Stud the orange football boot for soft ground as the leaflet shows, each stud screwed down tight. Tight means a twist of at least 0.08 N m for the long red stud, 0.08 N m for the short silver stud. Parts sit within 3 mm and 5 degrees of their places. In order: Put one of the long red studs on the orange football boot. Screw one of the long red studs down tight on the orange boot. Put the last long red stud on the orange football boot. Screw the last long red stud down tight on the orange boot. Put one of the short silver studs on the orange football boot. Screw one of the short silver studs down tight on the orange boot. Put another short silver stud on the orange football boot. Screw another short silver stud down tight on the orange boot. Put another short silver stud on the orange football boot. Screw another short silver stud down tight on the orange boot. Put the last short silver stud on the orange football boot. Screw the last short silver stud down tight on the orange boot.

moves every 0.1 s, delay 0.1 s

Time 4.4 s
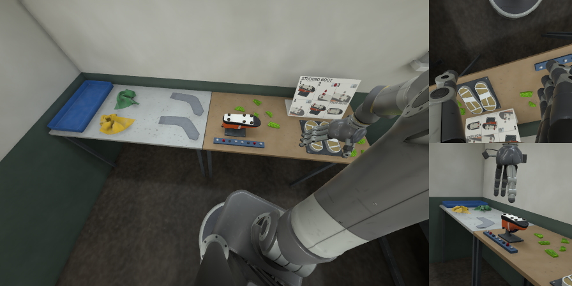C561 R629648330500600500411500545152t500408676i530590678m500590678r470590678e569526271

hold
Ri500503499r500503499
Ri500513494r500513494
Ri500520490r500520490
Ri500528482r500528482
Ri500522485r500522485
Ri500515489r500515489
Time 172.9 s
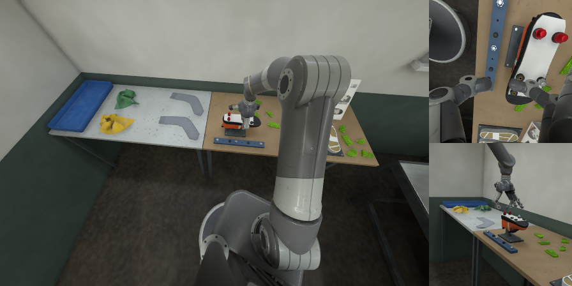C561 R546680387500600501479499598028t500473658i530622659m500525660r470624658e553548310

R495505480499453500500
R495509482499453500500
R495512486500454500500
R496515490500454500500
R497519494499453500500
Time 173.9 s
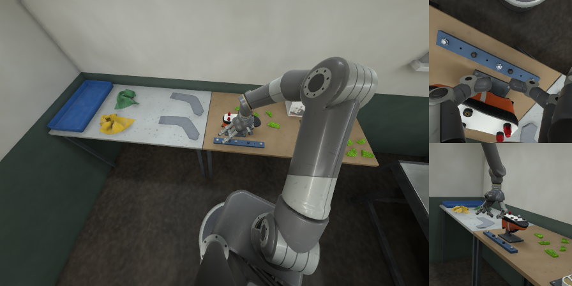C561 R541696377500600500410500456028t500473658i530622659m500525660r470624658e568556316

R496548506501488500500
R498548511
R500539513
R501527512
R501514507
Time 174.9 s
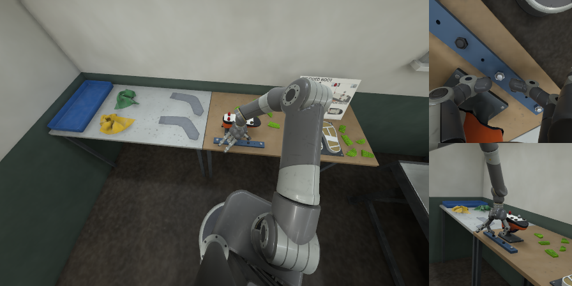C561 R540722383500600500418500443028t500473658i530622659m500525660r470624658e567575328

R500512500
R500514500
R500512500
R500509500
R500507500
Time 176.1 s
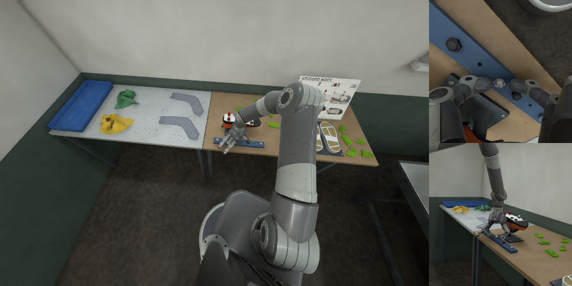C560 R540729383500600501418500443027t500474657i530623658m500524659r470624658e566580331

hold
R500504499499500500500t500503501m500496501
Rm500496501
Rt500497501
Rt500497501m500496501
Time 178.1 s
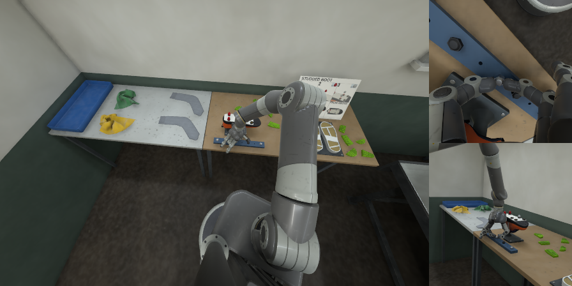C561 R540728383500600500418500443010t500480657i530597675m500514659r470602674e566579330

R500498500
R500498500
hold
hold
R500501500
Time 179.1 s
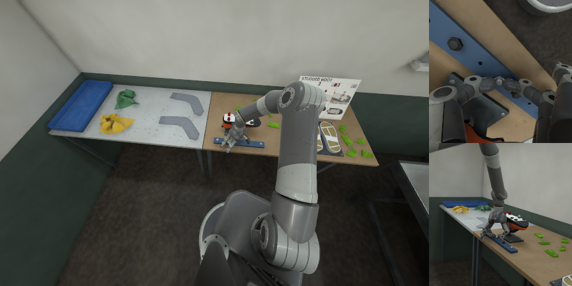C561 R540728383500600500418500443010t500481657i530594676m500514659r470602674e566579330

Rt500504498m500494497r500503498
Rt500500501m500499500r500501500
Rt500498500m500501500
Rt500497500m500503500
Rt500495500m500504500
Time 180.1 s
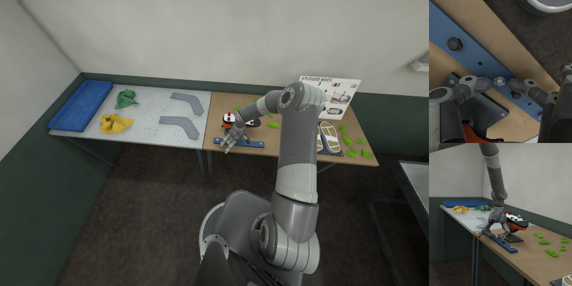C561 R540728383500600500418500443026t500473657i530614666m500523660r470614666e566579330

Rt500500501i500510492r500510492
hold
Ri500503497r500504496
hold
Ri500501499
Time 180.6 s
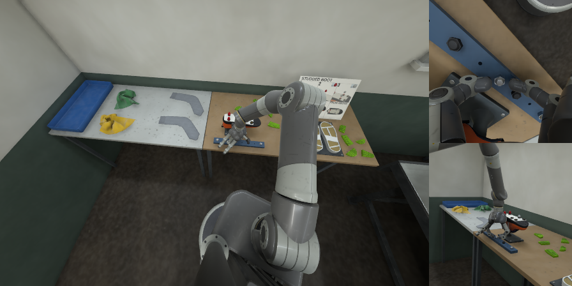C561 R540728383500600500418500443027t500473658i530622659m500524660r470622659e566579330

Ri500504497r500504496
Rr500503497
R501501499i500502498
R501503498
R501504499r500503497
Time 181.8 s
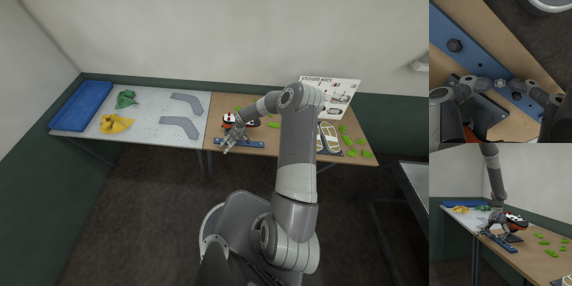C561 R540729383500600500418500443027t500474657i530625657m500524659r470622660e566580330

Rr500503497
Rt500504501m500496501
hold
Rm500496501
R500503499t500503501m500496501
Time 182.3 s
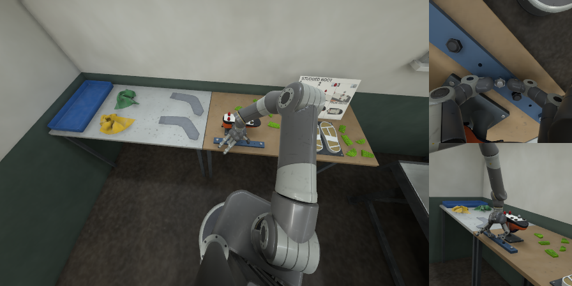C561 R540729383500600500418500443020t500477657i530625657m500520659r470624657e566580330

R500502499m500496501
R500502499t500503501m500496501
R500502499t500503500m500495500
Rt500504500m500495500
R500502499t500501499i500498502m500496498r500498501
Rt500504497i500493506m500492495r500493506
Rt500507496m500488493r500493506
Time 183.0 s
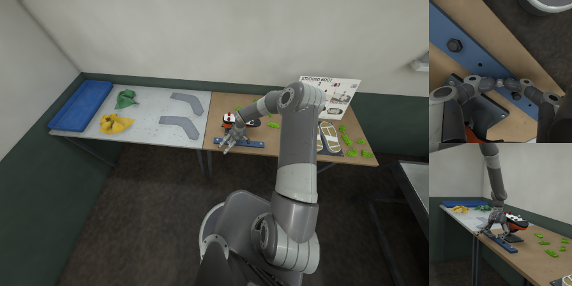C561 R540728383500600500418500443013t500479658i530624657m500515660r470623658e566580330

Rt500507496i500493506r500492506
Rt500508497i500492506m500488495r500492506
Ri500492506r500492506
Ri500492506r500492505
Ri500492505m500488494r500492505
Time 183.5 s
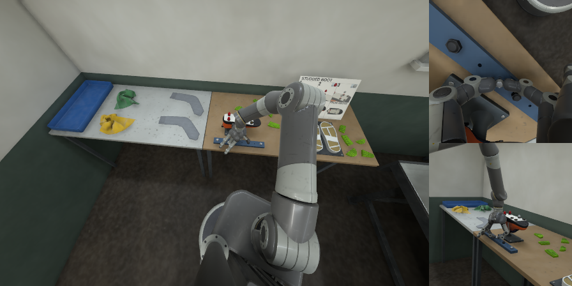C561 R540729383500600500418500443011t500480657i530612667m500515659r470612667e566580330

Rr500492505
Ri500497502r500492505
Ri500496502r500492504
hold
R500500500i500497502r500495502
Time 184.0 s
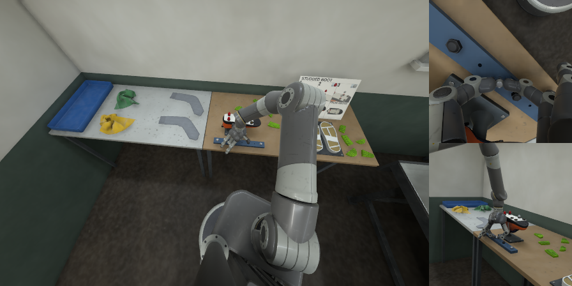C561 R540729383500600500418500443011t500480657i530604672m500515659r470599674e566580330

R500499500i500497502r500496502
R500498500
R500498500i500499500
R500497500
hold
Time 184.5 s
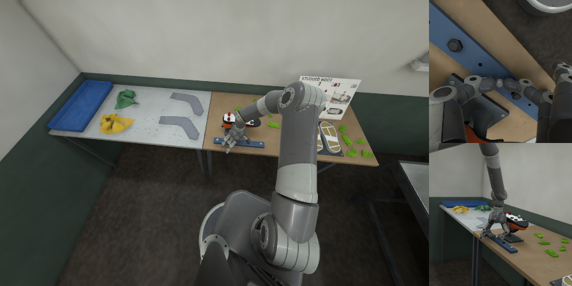C561 R540728383500600500418500443011t500480657i530601674m500515659r470594677e566579330

Ri500498501
hold
hold
R500491499
R500481498
R501471493
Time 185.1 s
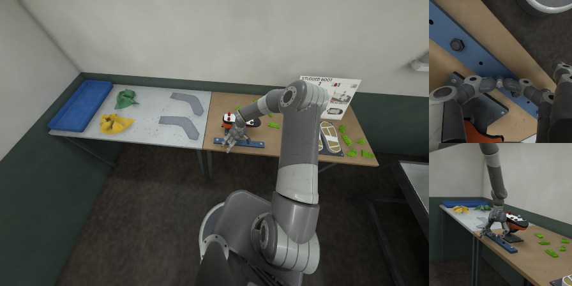C561 R540723382500600500418500443011t500480657i530599675m500515659r470594677e567576328

R501463488
R503453489
R506447493
R508444499499498500500
R509446506499496500500
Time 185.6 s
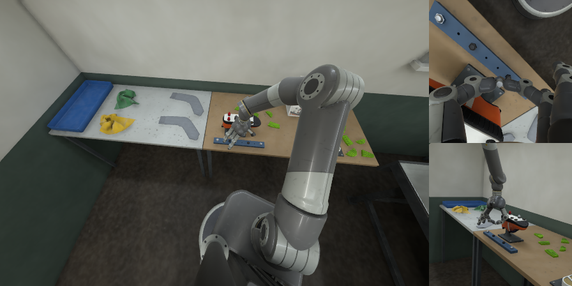C561 R543697378500600501419500442011t500481657i530599675m500515659r470594677e570556315

R513457521499495500500
R516470536499495500500
R515487543499495500500
R514500541499496500500
R511504531500497500500
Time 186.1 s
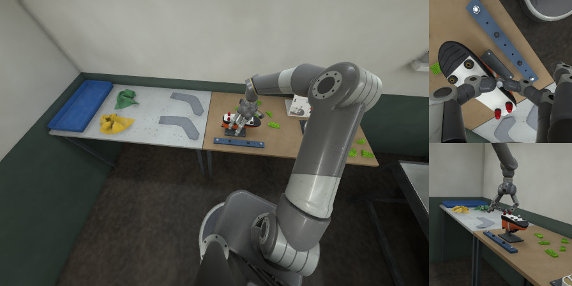C561 R550684396500600499425499434011t500481657i530599675m500515659r470594677e574560317

R508502521
R504500511
hold
hold
hold
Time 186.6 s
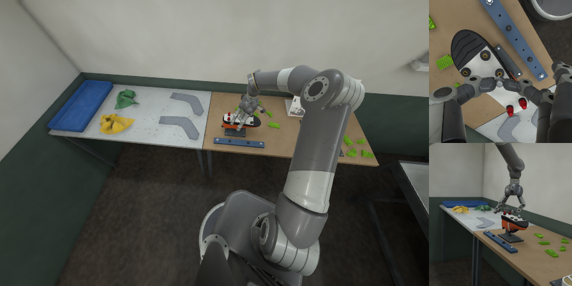C561 R552684401500600500425500433011t500481657i530599675m500515659r470594677e574564320

R500506500
R500512500500499500500
R499513500
R499511500
R499508501
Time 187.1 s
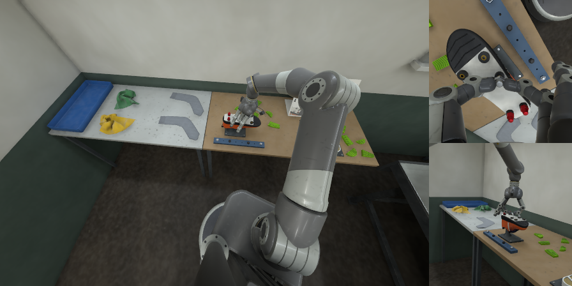C561 R552690401500600500426500433011t500481657i530599675m500515659r470594677e574567322

R499505502
R499504502
R499503501
R499503500
R499502501
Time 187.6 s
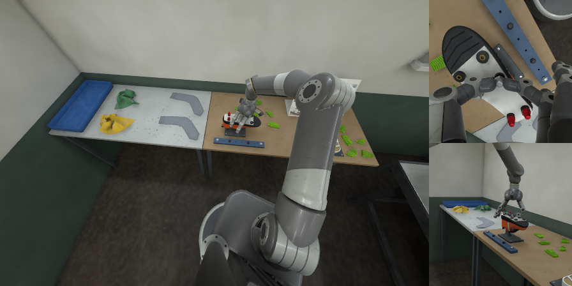C561 R551692402500600500426500433011t500481657i530599675m500515659r470594677e573568323

Rt500508496i500499500m500486493
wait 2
Rt500504498m500493497
R499500501t500501500i500501500m500499500
Rt500498500m500501500
R499500501t500497500m500503500
R499497501t500496500m500504500
R500493500t500492500i500507496m500509500r500509496
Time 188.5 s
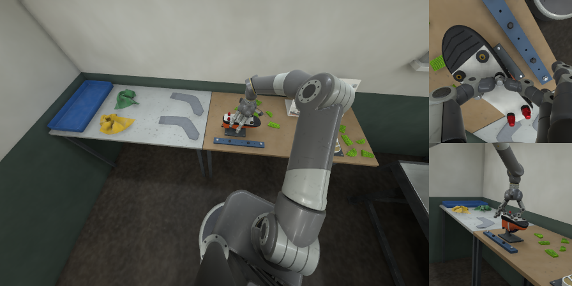C561 R551691403500600500426500433016t500478657i530599675m500518660r470594677e573568323

R501491499t500484501i500515491m500516500r500517491
R501493499t500483507i500516490m500522511r500521487
R501496499t500482514i500514490m500516512r500520486
Rt500489512i500511491m500512511r500514489
Ri500509492r500509493
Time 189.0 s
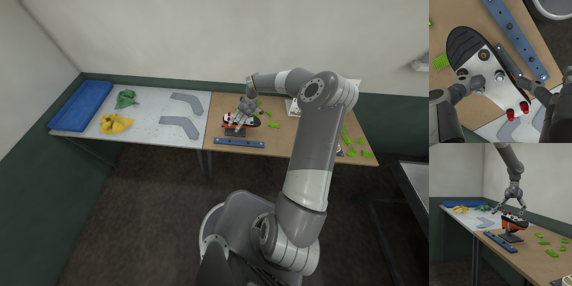C561 R551688402500600500426500433061t500457669i530618663m500541672r470619661e573566322

Ri500507494r500505496
hold
Rr500501499
hold
Rt500500499
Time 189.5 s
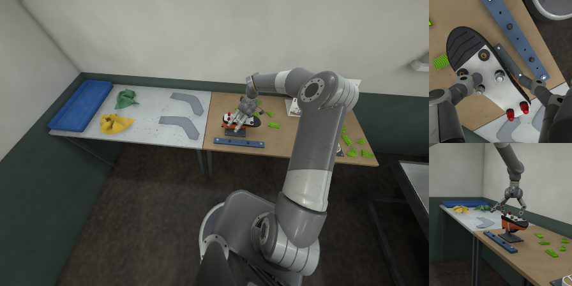C561 R551688402500600500426500433065t500455672i530625657m500543673r470624657e573566322

Rt500504504i500502499m500496502r500502498
Rt500503504
Rt500505503
Rt500508502i500502498m500496502
Rt500509501m500496502
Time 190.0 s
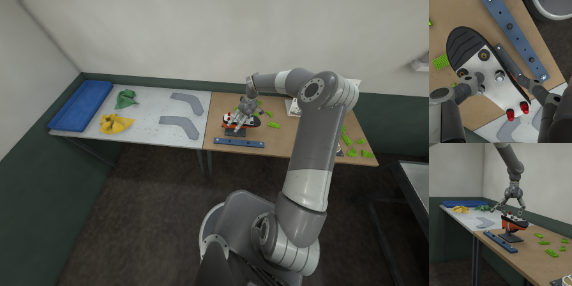C561 R551688402500600500426500433057t500460675i530626656m500540676r470626655e573566322

Rt500510500m500495501
Rt500511500m500494500
Rt500511499m500493499
Rt500511499m500493500
Rt500511499m500494500
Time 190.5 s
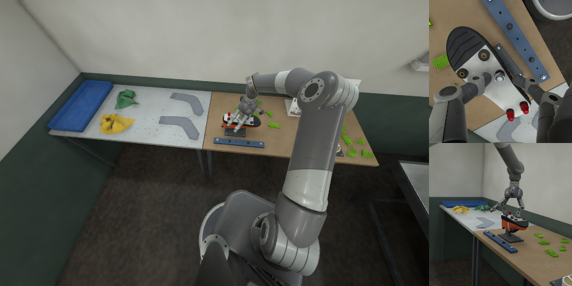C561 R551688402500600500426500433033t500474675i530628654m500531676r470626655e573566322

Rt500511499m500494500
Rt500511498m500493499
Rt500510498m500493499
Rt500511498m500493499
Rt500510498m500493499
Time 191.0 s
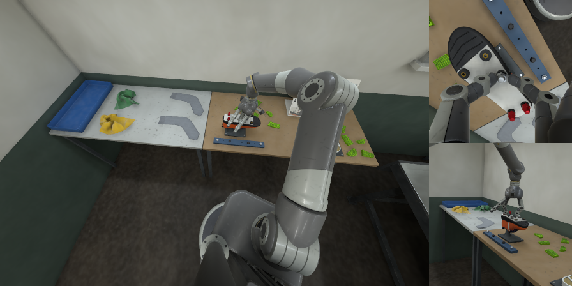C561 R552688403500600500426500433015t500483675i530628654m500522676r470626655e573566321

R498500498500504500500t500511497m500493499
R498501498500523500500t500511497m500493499
R497501498500542500500
R497501498499550500500m500493498
R497501498499552501500
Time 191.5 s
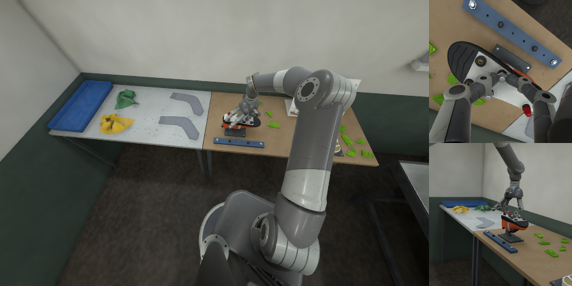C561 R552688403501600500402501480012t500484676i530628654m500520676r470626655e569565322

R496501499500552501500
R496501500500552500500
R496501500500552500500
R497501501500552500500
R497501501500552500500
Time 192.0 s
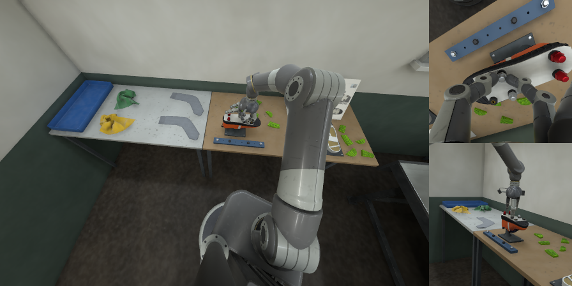C561 R552688402500600500431500572012t500484676i530628654m500520676r470626655e561563322

R497501502501552500500
R498501502501551500500
R498501503500551500500
R499501503500552500500
R500501503501552500500
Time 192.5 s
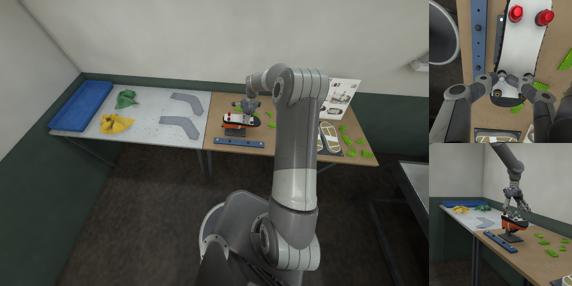C561 R552688402500600499524501597012t500484676i530628654m500520676r470626655e551562322

R500501503501552500500
R501501502501552500500
R501501502500552500500
R502501502500552500500
R502501501500552499500
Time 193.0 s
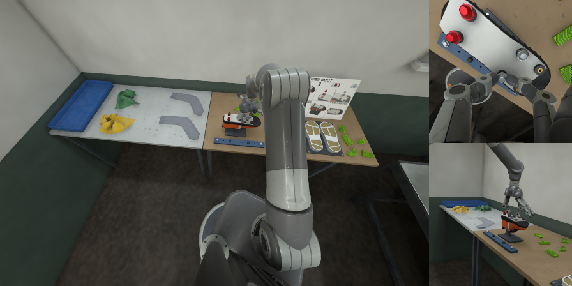C561 R551688402499600500595501532012t500484676i530628654m500520676r470626655e542563322

R503501501500552499500
R503501500500552499500
R503501499500552499500
R503501499500552499500
R503501498500552500500
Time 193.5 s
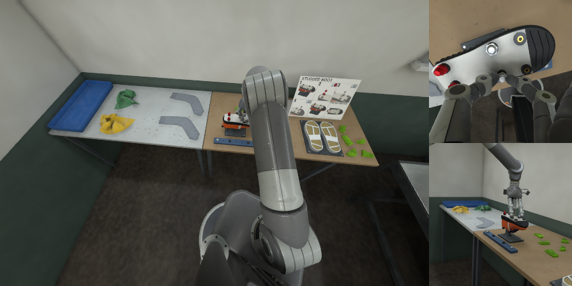C561 R551688403500600500578500437012t500484676i530628654m500520676r470626655e531566322

R502502498500552500500
R502502497500548499500
R502501497499530499500
R501501497499510500500
hold
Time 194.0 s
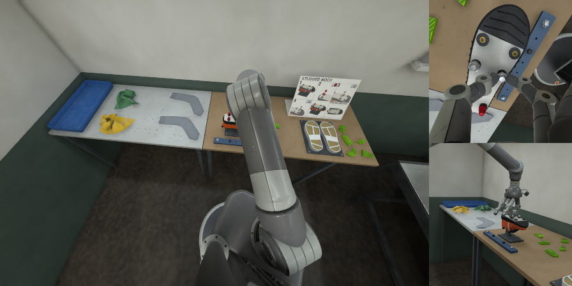C561 R551688403500600500523500403012t500484676i530628654m500520676r470626655e524569322

hold
Rt500495498m500505500
Rm500504499
Rt500495498
Rt500495498m500503500
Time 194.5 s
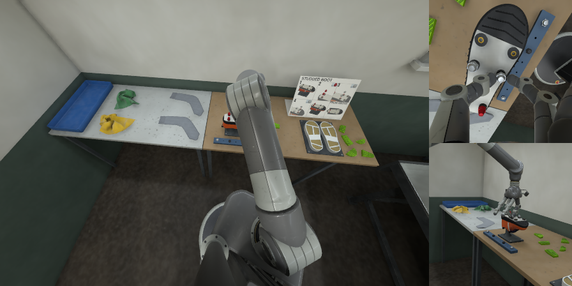C561 R551688402500600500523500403021t500479675i530628654m500523676r470626655e524569322

Rt500493499m500501501
Rt500490501
Rt500495502
Rt500499501m500500501
Rt500502501
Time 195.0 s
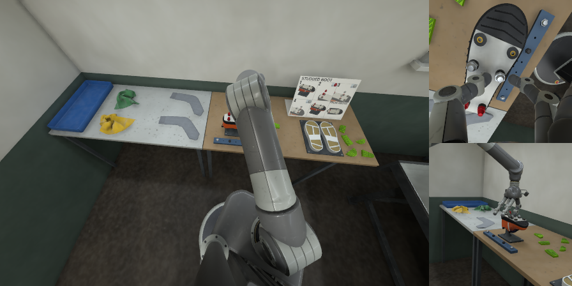C561 R551688402500600500523500403029t500473676i530628654m500525677r470626655e524569322

Rm500500501
hold
Rm500500501
R500500500500497500500
R501500500500478500500
R501500500500458500500
R501500500500450500500
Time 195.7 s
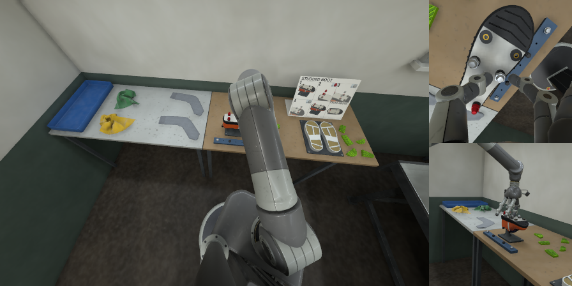C561 R552688402500600500554500416028t500473676i530628654m500525678r470626655e528567322

R500500500500449500500
R500499500500449500500
R500500500500449500500
R501500500500449501500
R500499500500449501500
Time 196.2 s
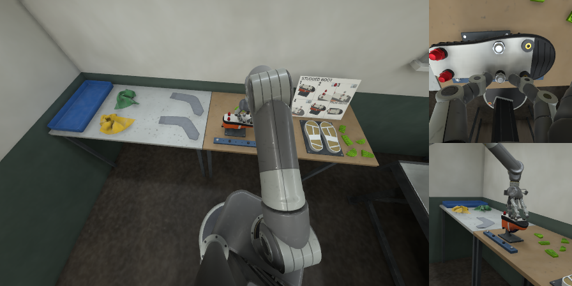C561 R552689402500600500600500500028t500473676i530628654m500525678r470626655e538563322

R500499500500449500500
R500500500500449500500
R500500500500449500500
R500500500500449500500
R500500500500449500500
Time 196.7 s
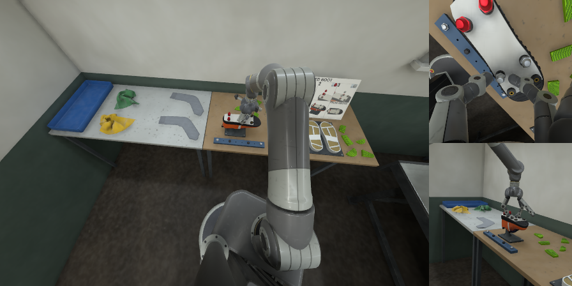C561 R551688403500600500553500585028t500473676i530628654m500525678r470626655e548562322

R500500500500449500500
R500500500499449500500
R500500500499449500500
R500500500500449500500
R500500499500449500500
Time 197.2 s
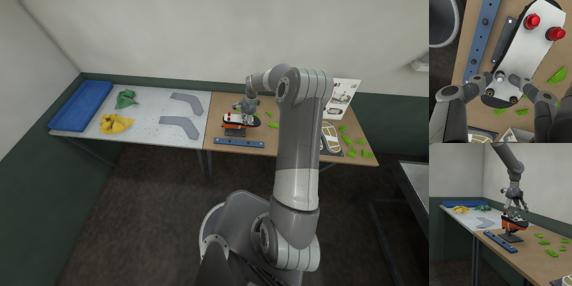C561 R551688403500600500457500590028t500473676i530628654m500525678r470626655e558562322

R500500499500449500500
R500500500500450500500
R500500500499449500500
R500500499499449500500
R500500499500449500500
